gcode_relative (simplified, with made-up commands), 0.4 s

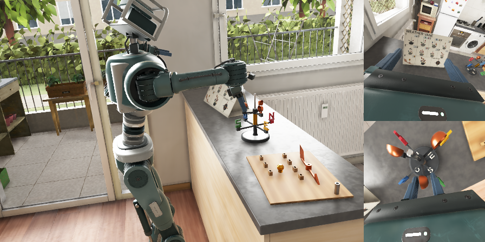R 500 -43 155, 29 -14 -95, -43 -90 0, 31. L 275 554 371, 95 -7 -29, -7 -100 0, 110. Base. Camera -75 -1347 612, 19 92 -33, 97 -23 -9

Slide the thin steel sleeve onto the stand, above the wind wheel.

T1 G91 G1 X-1.9 Y1.3 Z7.7
